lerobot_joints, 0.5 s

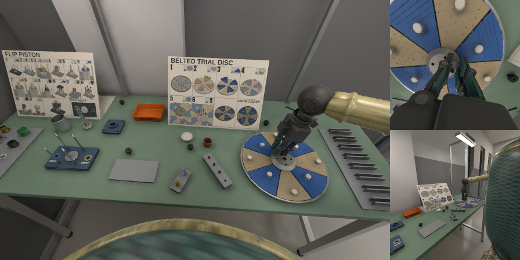R joints 101 53 76 122 -85 -78 -36, 614 -168 59, -2 8 -100, 97 24 0, 16. Torso joints 604. Base. Head 17 47. Camera 127 22 602, 66 20 -73, 29 -96 0
{"j1.pos": 100.9, "j2.pos": 52.7, "j3.pos": 75.5, "j4.pos": 122.0, "j5.pos": -84.5, "j6.pos": -77.8, "j7.pos": -36.3, "grip.pos": 14, "t1.pos": 603.7, "forward.pos": 0.0, "left.pos": 0.0, "turn_left.pos": 0.0, "pan.pos": 16.7, "tilt.pos": 46.7}

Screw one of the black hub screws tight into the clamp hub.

{"j1.pos": 99.9, "j2.pos": 52.9, "j3.pos": 76.5, "j4.pos": 122.0, "j5.pos": -83.0, "j6.pos": -82.3, "j7.pos": -93.9, "grip.pos": 14, "t1.pos": 604.2, "forward.pos": 0.0, "left.pos": 0.0, "turn_left.pos": 0.0, "pan.pos": 16.6, "tilt.pos": 46.7}
